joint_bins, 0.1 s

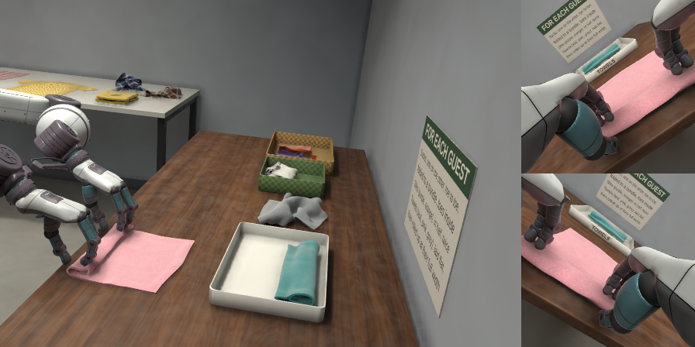R joints 130 36 -105 122 35 -77 95, 730 -14 833, 22 -1 -98, 97 5 22, 29, tips 22 33 153, 30 83 155, 5 83 154. L joints 100 56 -72 125 32 -73 66, 736 165 831, 22 0 -98, -97 9 -22, 30, tips 21 -33 153, 30 -82 155, 6 -83 154. Torso joints 296. Base. Camera 1219 -923 1402, -10 94 -33, 99 14 9

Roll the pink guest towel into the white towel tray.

128 127 126 127 127 129 129 63 128 128 128 128 128 128 128 128 128 127 128 127 127 127 129 128 64 128 128 128 128 128 128 128 128 128 129 128 128 128
